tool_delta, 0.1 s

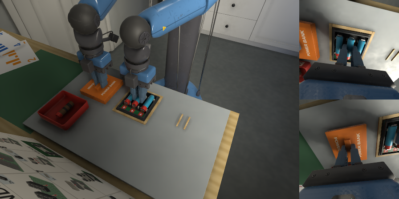R -170 455 485, 0 100 0, 88 0 -47, 15. L -36 459 422, 0 100 -2, 88 -1 -47, 16. Base. Camera 501, 0 75 66, 100 0 0

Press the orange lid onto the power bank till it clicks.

R500500500500500500485 L500500513500500500484 B500500500
